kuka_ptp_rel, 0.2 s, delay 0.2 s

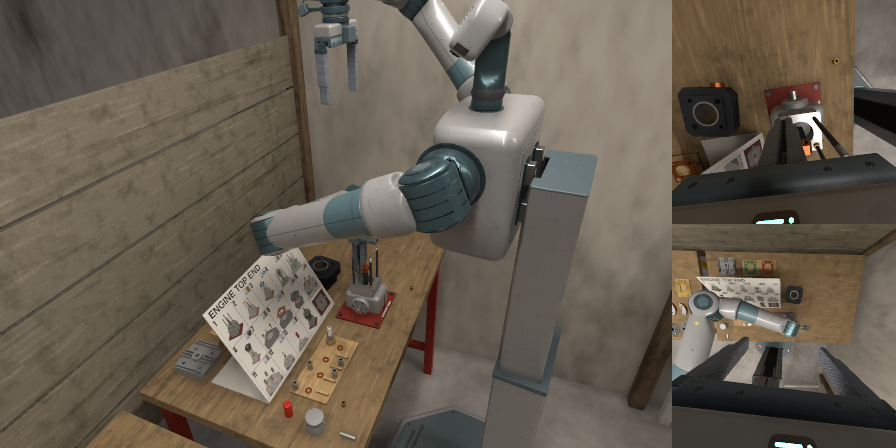R joints 134 24 -90 103 -47 97 -98, 439 -62 705, 0 0 -100, 0 -100 0, 128. L joints 66 4 -101 102 -116 83 20, 420 -98 130, 0 0 -100, -99 -12 0, 8. Torso joints 925. Base. Camera -156 906 977, 47 -72 -50, -85 -52 -6

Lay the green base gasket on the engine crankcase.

L: PTP_REL {A1 2.74, A2 0.08, A3 2.47, A4 2.98, A5 3.19, A6 2.66, A7 1.54}
L: GRIP(19.7)
